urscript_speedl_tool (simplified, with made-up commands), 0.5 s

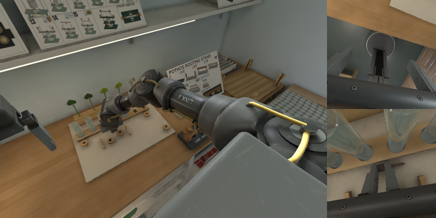R -294 704 537, -29 84 46, 85 0 53, 14. L -270 267 123, 0 100 0, 77 0 64, 110. Base. Head -40 46. Camera 1616, 0 72 69, 100 0 0

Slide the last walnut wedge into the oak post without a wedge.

right: speedl(in_tool([0.004, 0.075, -0.154, 0.24, 0.00, -0.37]), a=5)
right: rq_move(255)
left: speedl(in_tool([0.000, 0.000, 0.000, 0.00, 0.00, 0.00]), a=5)
left: rq_move(0)
set_base([0.000, 0.000, 0.000])
set_head([0.00, 0.00])
